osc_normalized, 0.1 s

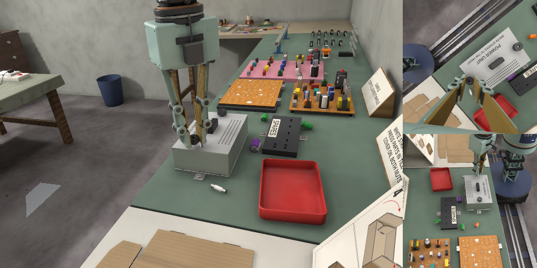R 519 -435 109, 0 0 -100, 68 -73 0, 24. Camera -7 -659 417, 82 32 -48, 32 -94 -9

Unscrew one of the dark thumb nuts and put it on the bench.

[-0.010, 0.010, -0.003, -0.001, -0.001, -0.214, 0.84]
